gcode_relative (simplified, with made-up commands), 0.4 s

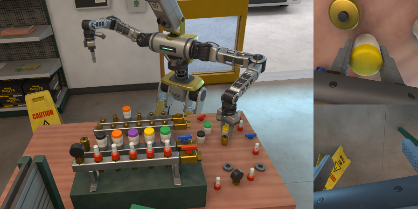R 321 -439 1099, 0 0 -100, 65 76 0, 110. L 330 498 886, 0 0 -100, -35 -94 0, 40. Base. Camera 1384 872 1759, -67 -51 -54, -58 81 -5

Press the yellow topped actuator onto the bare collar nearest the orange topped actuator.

T2 G91 G1 X6.7 Y-55.8 Z58.3 A0.0 B0.0 C0.0 S30.2
